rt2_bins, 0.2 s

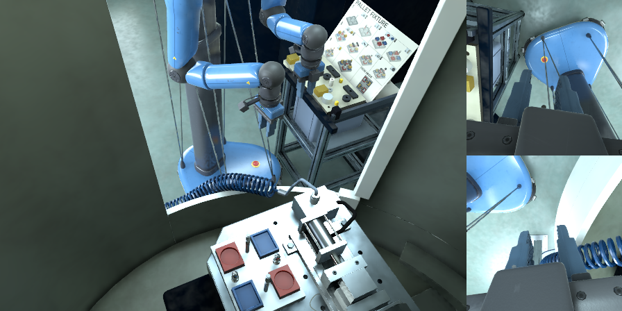R 315 -174 371, 0 0 -100, 94 -35 0, 32. L 323 61 372, 1 -1 -100, -49 -87 0, 32. Base. Camera 735 -900 1252, -39 50 -78, 79 61 0

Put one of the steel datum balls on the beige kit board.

0 128 128 128 128 128 128 168 128 128 128 128 128 128 169 137 114 118
